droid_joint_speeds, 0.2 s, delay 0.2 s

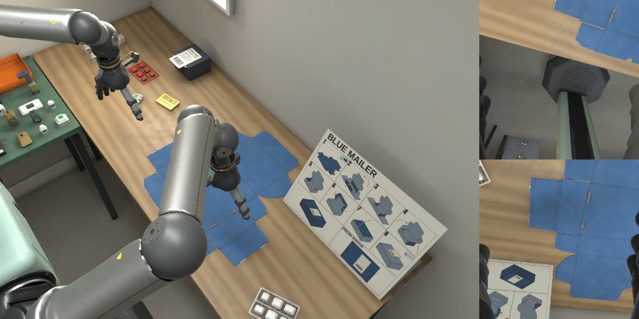R joints 132 23 -122 92 -76 38 52, 553 -157 284, -1 0 -100, -19 98 0, 126, tips 0 -75 145, 23 74 147, 0 74 147, -23 74 147. L joints 146 37 -132 102 -79 41 -116, 504 271 318, -1 0 -100, 18 -98 -1, 126, tips 0 76 145, 23 -74 147, 0 -74 147, -23 -74 147. Torso joints 688. Base. Camera 235 -623 1200, 37 47 -80, 78 -62 0

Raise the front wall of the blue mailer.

[-0.21, -0.02, -0.18, -0.11, 0.23, -0.11, -1.19, 0.00, 0.000, 0.000, 0.000, 0.000, 0.000, 0.000, 0.000, 0.000, 0.000, 0.000, 0.000, 0.000, -0.48, -0.11, 0.07, -0.28, 0.11, -0.24, 1.11, 0.00, 0.000, 0.000, 0.000, 0.000, 0.000, 0.000, 0.000, 0.000, 0.000, 0.000, 0.000, 0.000, -0.004, 0.000, 0.000, 0.00]
